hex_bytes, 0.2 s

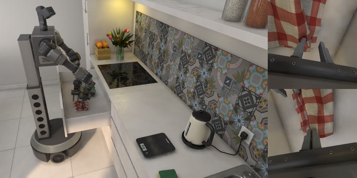R -484 1229 1790, -34 93 16, 89 27 36, 3. L -593 1279 1897, -13 97 -22, -91 -21 -37, 38. Base. Camera 1323, 3 50 87, 100 -6 0

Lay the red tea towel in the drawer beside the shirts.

800800800800800800FBB82480A78C83A81180E9D1800800800
